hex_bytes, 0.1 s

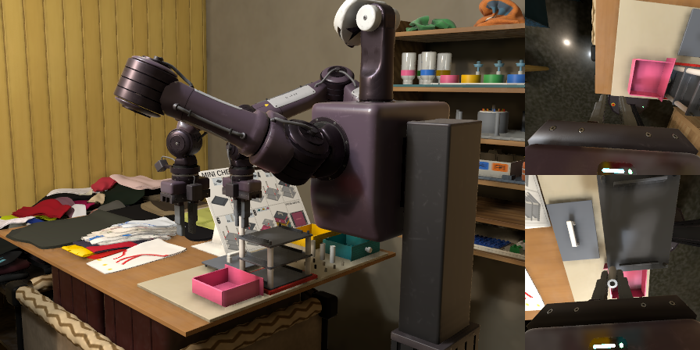R -55 377 1456, 0 100 0, 70 0 -72, 15. L -179 343 1260, 0 100 0, 72 0 70, 22. Base. Camera 554, 0 17 99, 100 0 0

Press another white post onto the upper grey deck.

803804830800800800FFC800800800800800800CCB800800800
